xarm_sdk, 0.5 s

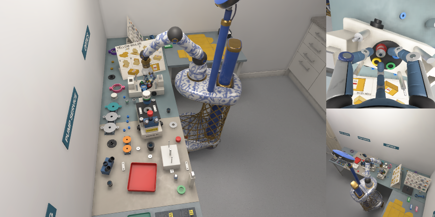R 440 96 931, -8 1 -100, 99 13 -8, 38, tips 0 -27 146, 23 14 146, -23 14 146. Base. Camera 38 1373 2093, 14 -65 -75, -98 -22 0
arm.set_servo_cartesian([440.4, 95.9, 930.9, -175.5, -1.3, 97.2])
arm.set_gripper_position(227)
arm.move_thumb(0.0, -27.0, 146.3)
arm.move_index(23.1, 13.6, 146.0)
arm.move_middle(-23.3, 13.9, 146.2)
base.move(0.0, 0.0, 0.0)

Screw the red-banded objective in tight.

arm.set_servo_cartesian([440.2, 95.6, 931.2, -179.1, -4.9, 161.4])
arm.set_gripper_position(228)
arm.move_index(23.2, 13.6, 146.0)
arm.move_middle(-23.0, 13.7, 146.1)
base.move(-0.2, 0.0, 0.0)
